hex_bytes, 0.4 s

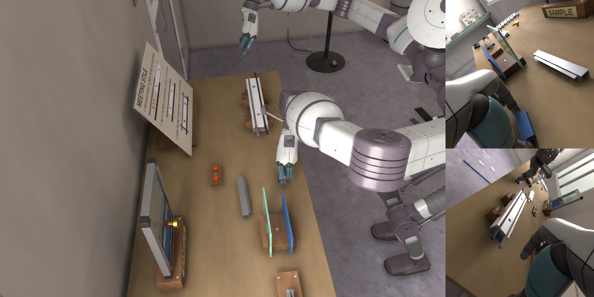R -3 881 1455, -44 90 -2, 2 -1 -100, 47, tips 22 12 153, 22 104 155, 9 55 93. L 116 1004 839, -1 100 0, 13 0 99, 33, tips 21 -20 153, 22 -93 155, 9 -54 92. Base. Camera 1024, -7 71 70, 100 10 0

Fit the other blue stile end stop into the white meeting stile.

8008008008008008009A78008008008008008008008008007FF80278C800800800DDE80F7047C78239097BA8007FF7BD800800800
